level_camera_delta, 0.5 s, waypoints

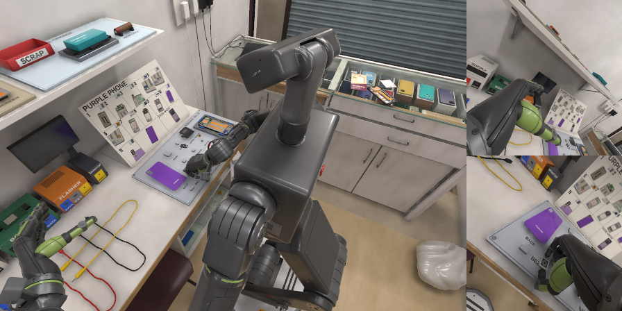R -152 777 567, -1 100 2, -94 -2 33, 16, tips 17 25 107, 17 69 108, 6 43 74, -9 41 65, -21 39 60. L -370 464 244, 19 17 97, 97 11 -21, 96, tips 15 12 123, 21 -106 124, 4 -106 125, -13 -107 122, -28 -104 102. Base. Camera 773, -1 75 66, 100 1 0

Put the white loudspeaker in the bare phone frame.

R500500500500500500487t500510500i500493500m500500500r500500499l500500500 L500500500500500500500t500500500
